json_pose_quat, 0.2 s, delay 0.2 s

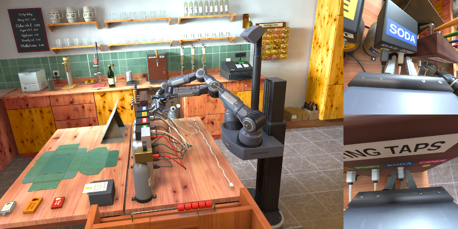R 666 -489 169, 57 0 -82, 0 -100 0, 25. L 665 -234 228, 57 -47 -67, 0 -82 58, 25. Base. Camera 684 1579 823, -9 -94 -33, -99 11 -5
{"right": {"position": [0.666, -0.489, 0.169], "rotation": [0.002, -0.955, -0.001, -0.298], "gripper": 0.025}, "left": {"position": [0.665, -0.234, 0.228], "rotation": [0.288, 0.909, 0.090, 0.286], "gripper": 0.025}, "base": [0.000, 0.000, 0.000]}

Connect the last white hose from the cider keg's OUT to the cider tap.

{"right": {"position": [0.643, -0.491, 0.191], "rotation": [-0.003, -0.956, 0.012, -0.294]}, "left": {"position": [0.614, -0.222, 0.255], "rotation": [0.271, 0.911, 0.109, 0.292]}}
